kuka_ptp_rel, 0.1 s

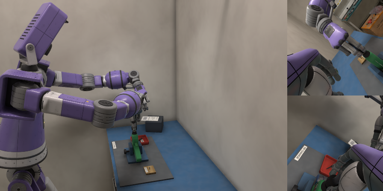R joints 85 24 -85 81 92 -52 -28, 490 36 177, 0 -1 -100, 20 98 -1, 19, tips 15 30 124, 24 64 125, 6 64 125, -10 41 63. L joints 76 31 -51 49 112 -78 -99, 588 152 235, 28 -32 -90, 18 94 -28, 23, tips 15 -28 124, 23 -66 126, 7 -66 125, -10 -40 66. Torso joints 526. Base. Camera 208 -1286 771, 24 93 -29, 96 -26 -4

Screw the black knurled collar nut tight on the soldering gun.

R: PTP_REL {A1 0.22, A2 0.39, A3 -0.94, A4 3.74, A5 -10.16, A6 -0.87, A7 16.89}
R: GRIP(4.2)
L: GRIP(22.7)
